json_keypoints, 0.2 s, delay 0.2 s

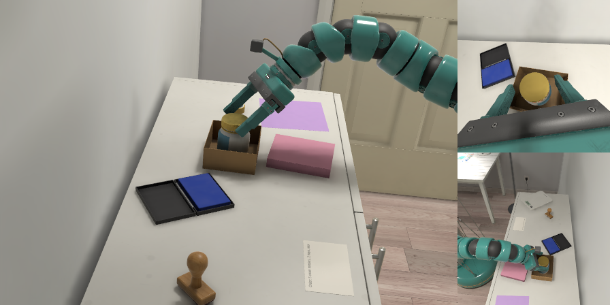R 762 -327 89, 65 26 -71, 37 -93 0, 82. Camera 701 768 644, 6 -86 -50, -99 -10 7
{"arm": {"points": [683.5, -358.3, 174.6, 743.1, -279.7, 89.4, 781.0, -373.9, 89.5]}}

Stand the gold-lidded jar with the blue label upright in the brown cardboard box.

{"arm": {"points": [652.3, -371.4, 229.1, 711.8, -292.8, 143.9, 749.6, -387.1, 143.9]}}
